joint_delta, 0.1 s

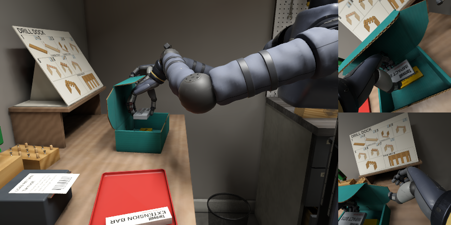R joints 43 41 -27 84 76 -45 36, 688 -212 176, 21 80 -56, 98 -16 13, 31, tips 15 24 124, 21 70 125, 4 70 125, -12 70 121, -28 72 109. L joints 68 10 -71 86 32 -91 70, 604 -21 92, 0 0 -100, -100 -8 0, 45, tips 15 -18 124, 21 -78 125, 4 -79 125, -12 -79 121, -27 -75 109. Torso joints 743. Base. Camera 333 835 339, 19 -94 -27, -98 -20 0

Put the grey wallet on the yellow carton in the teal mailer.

R500500500500500500500501t500500500i500500500m500500500r500500500l500500500 L487502494497489513503485t500487498i500507499m500503499r500501500l500500500
